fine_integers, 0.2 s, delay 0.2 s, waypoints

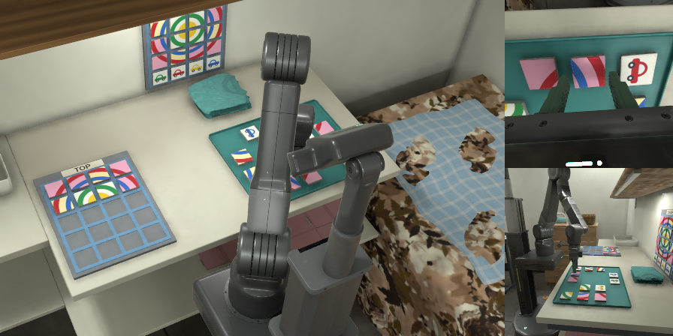R 355 -268 44, 0 0 -100, -5 100 0, 53. Base. Camera -678 526 1473, 57 -37 -74, -47 -88 7
35503,-26782,4394,-847,31388,25,5254,0,0,0

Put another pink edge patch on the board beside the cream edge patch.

35525,-26677,4261,-852,31386,28,5254,24,58,1
